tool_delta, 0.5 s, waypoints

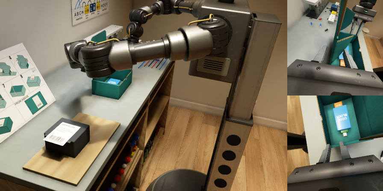R -42 569 1377, -12 89 -45, -96 0 27, 30. L -201 519 1228, 23 51 83, 96 0 -27, 52. Base. Camera 663, 4 47 88, 100 -8 0

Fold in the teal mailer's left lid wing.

R497500505500499500501 L500496505500500499457 B500500500
